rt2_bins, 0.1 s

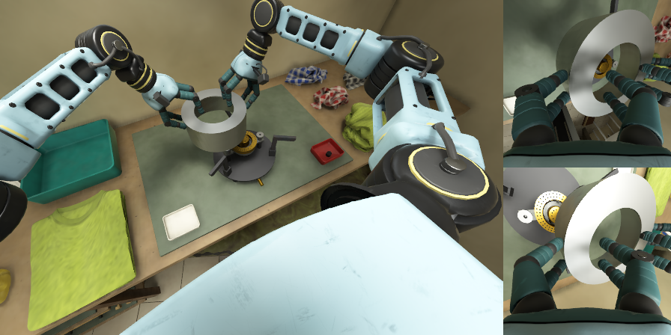R 529 -257 285, 6 46 -89, 11 88 46, 48, tips 19 -39 131, 19 25 130, -19 25 130, -19 -40 131. L 549 -116 287, -5 -45 -89, -10 -88 46, 51, tips 19 34 131, 19 -34 131, -19 -34 131, -19 34 131. Base. Head -34 59. Camera 112 -40 662, 42 -29 -86, -56 -83 0

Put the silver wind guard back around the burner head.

0 119 114 125 128 128 128 179 128 128 128 128 128 128 128 128 128 128 128 128 119 113 126 128 128 128 173 128 128 128 128 128 128 128 128 128 128 128 128 128 128 128 128 128
